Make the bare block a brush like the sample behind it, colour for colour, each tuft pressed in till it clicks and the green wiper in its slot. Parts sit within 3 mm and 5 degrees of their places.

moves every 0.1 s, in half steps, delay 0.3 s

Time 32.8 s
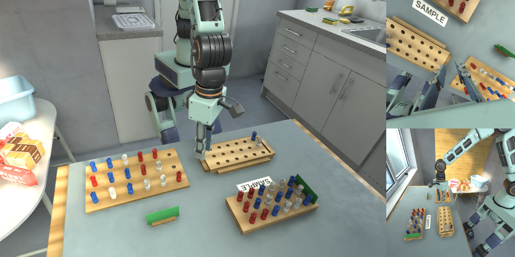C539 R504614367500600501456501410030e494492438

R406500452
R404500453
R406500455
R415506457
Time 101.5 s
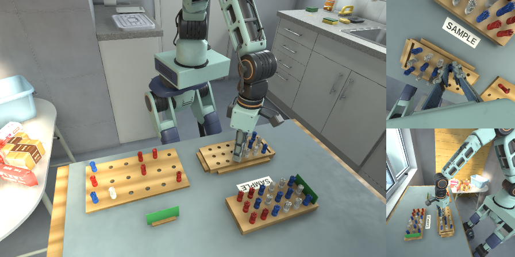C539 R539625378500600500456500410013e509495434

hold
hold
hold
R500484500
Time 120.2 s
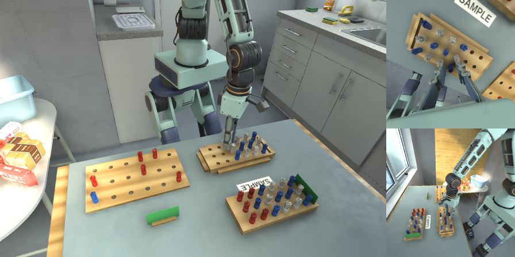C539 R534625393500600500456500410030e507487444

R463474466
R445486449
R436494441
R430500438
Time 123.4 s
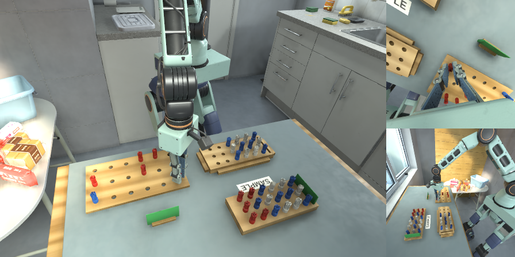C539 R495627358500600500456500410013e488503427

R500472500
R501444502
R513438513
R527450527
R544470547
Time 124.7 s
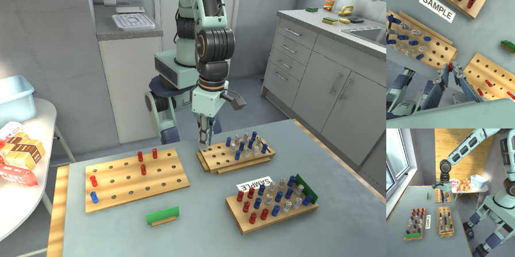C539 R517613381499600499456499410013e500485446

R515520516
R506526508
R501530502
R500530500
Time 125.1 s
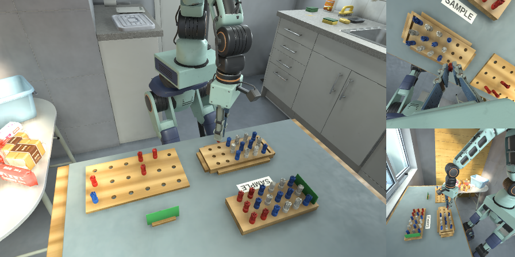C539 R526616390500600500456500410013e503484448

R502528499
R500522500
R500516500
R500508500
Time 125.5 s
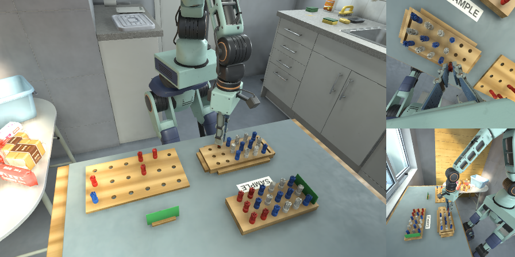C539 R526622390500600500456500410013e503487444

R500506500
hold
hold
R500518500
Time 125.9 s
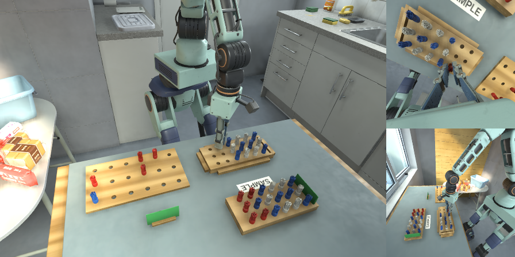C539 R527624390500600500456500410013e504488443

R498528501
R500532500
R500532500
R500520500
R500508500
R500506500
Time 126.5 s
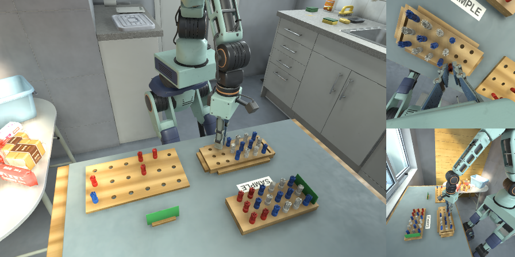C539 R526624390500600500456500410013e504488442

R500504500
hold
hold
R500504500500500500517
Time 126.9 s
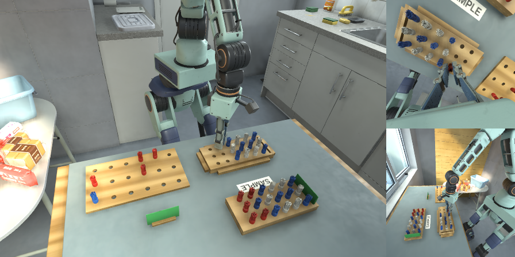C539 R527624390500600500456500410013e504488443

hold
hold
hold
R500486500
R500460500
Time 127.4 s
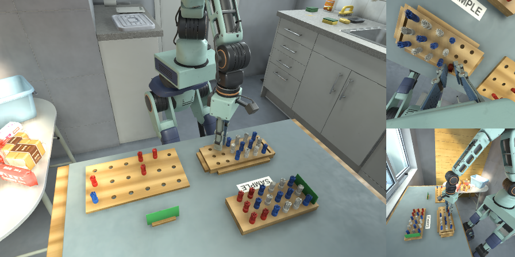C539 R527625390500600500456500410030e504488442

R489448493
R472456484
R450474468
R424488453e462510487
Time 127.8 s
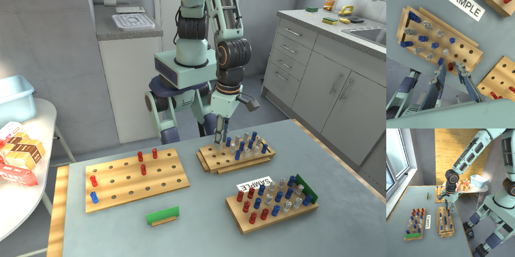C539 R526618390500600500456500410030e503485447

R411496445e456518476
R406500442
R407500443
R405500445
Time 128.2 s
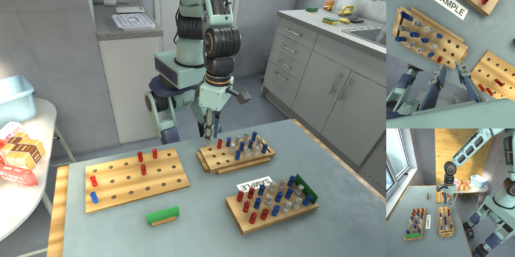C539 R513614382500600500456500410030e495486445

R406500442
R407500443
R408500445
R407500443
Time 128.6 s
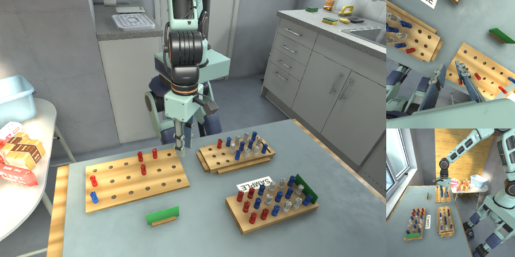C539 R490614368500600501456501410030e486492439

R406500442
R408500445
R405500445
R407502443
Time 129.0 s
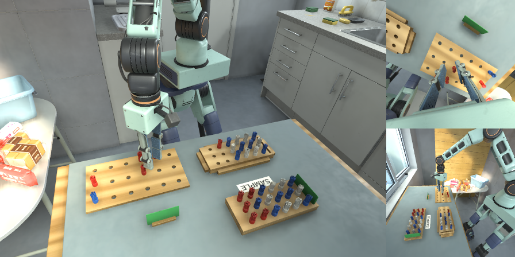C539 R470614356500600501456501410030e478501432

R418506448
R430516456
R451522470
R470522481
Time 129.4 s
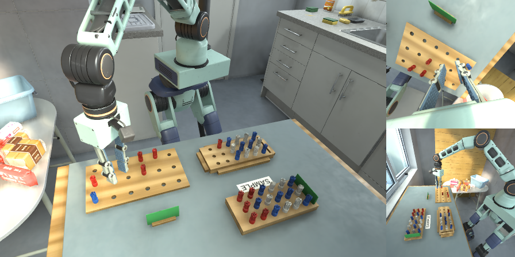C539 R451614346500600501456501410030e469514424

R487514490
hold
R500500500
hold
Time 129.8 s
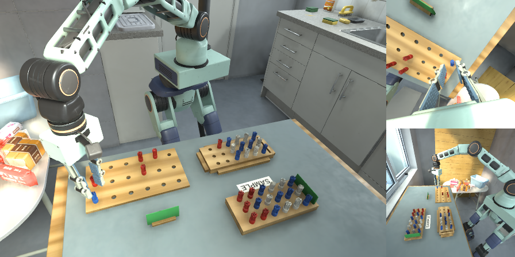C539 R442619340500600501456501410030e466523420

hold
R499522498
R499540498
R502542499
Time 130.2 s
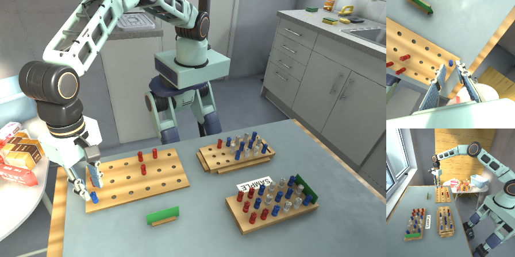C539 R442619340500600500456500410030e466523420

R503526500
R500512500
R498506501
hold
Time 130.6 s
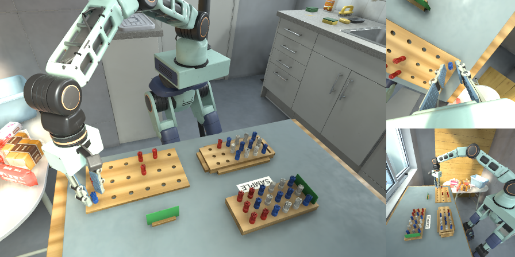C539 R442626340500600500456500410030e466526419

R500500500
R502500499500500500470
hold
R500500500
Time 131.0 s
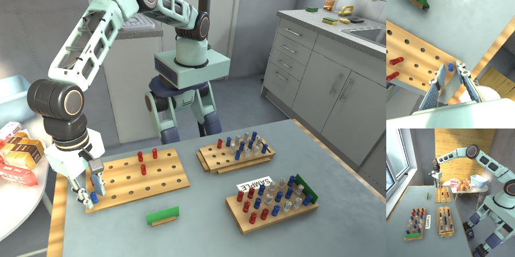C539 R442627340500600500456500410030e466526419

hold
hold
hold
hold
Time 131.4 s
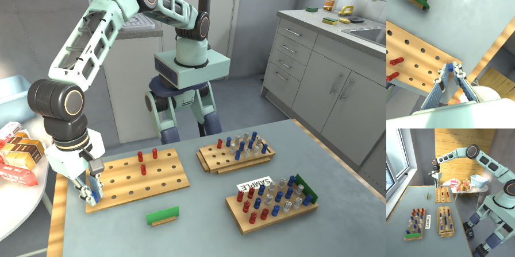C539 R442627340500600500456500410013e466526419

hold
R500472500
R503444500
R517436509
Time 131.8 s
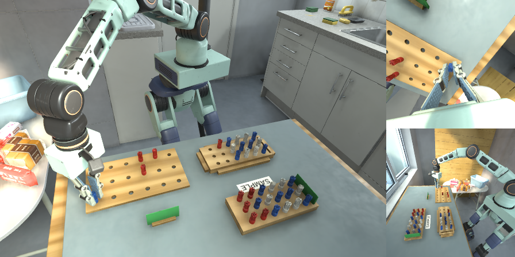C539 R442627340500600500456500410013e466526419

R538450519
R563468532e522440531
R586484544e527436535
R597494548
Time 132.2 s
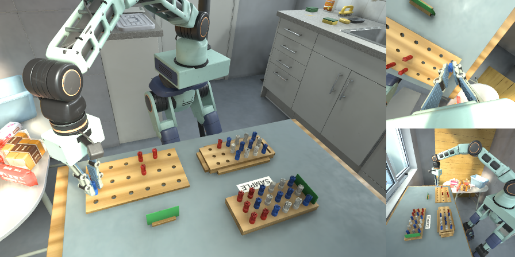C539 R446615342500600500456500410013e468518422

R597498548
R597502548
R597500548
R597500548
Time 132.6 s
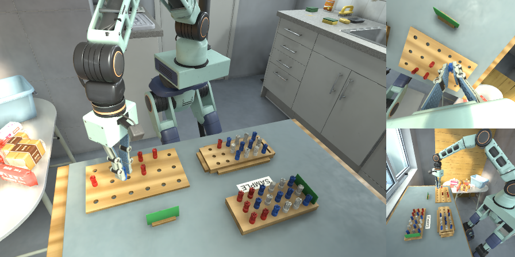C539 R468613353499600500456499410013e476504430

R598500550
R596500547
R596500547
R597500548
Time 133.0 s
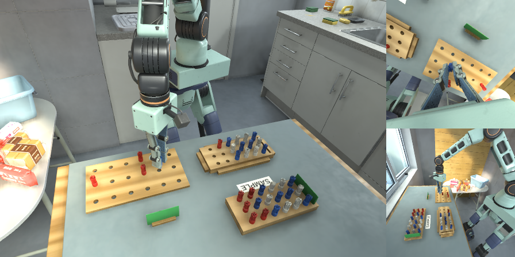C539 R490613363499600500456499410013e485495436

R594500548
R594500548
R593500547
R581502541
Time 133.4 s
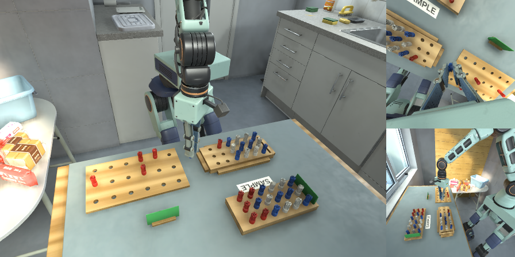C539 R511613374499600500456499410013e495489441

R564508533
R542514521
R523518510
R508524504
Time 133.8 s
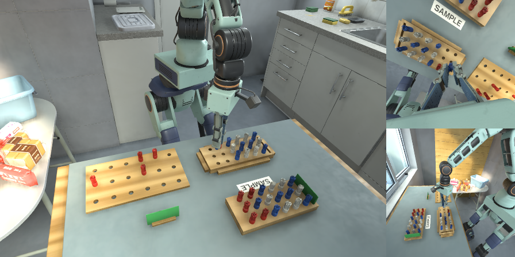C539 R527614382499600500456500410013e503487444

R501530502
R500530500
R500528500
R500524500
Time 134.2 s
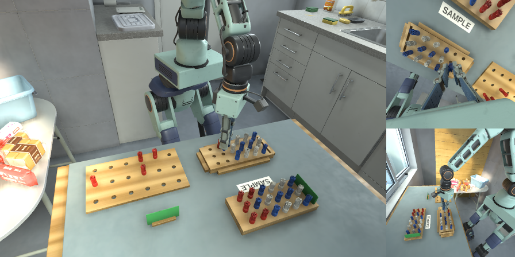C539 R529620383500600500456500410013e504489441

R500518500
hold
hold
R500516500
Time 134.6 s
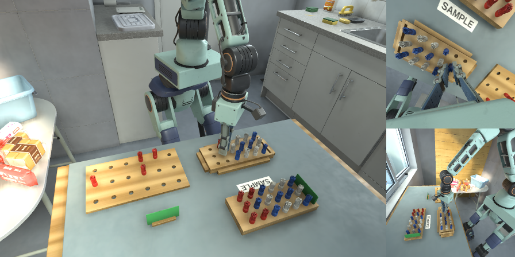C539 R529624383500600500456500410013e505491439

R500528500
R500532500
hold
R500520500
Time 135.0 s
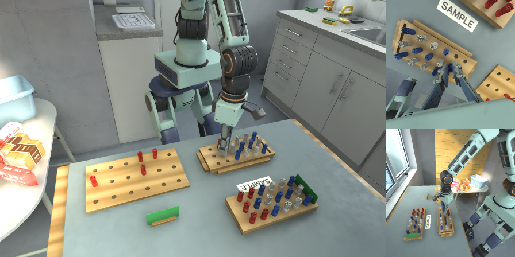C539 R529624383500600500456500410013e505491438

R500508500
R500504500
hold
hold
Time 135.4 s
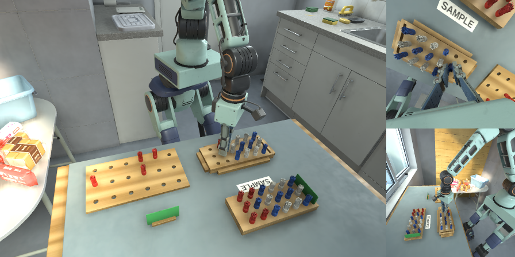C539 R529624383500600500456500410013e505491438

R500504500500500500517
hold
hold
hold
hold
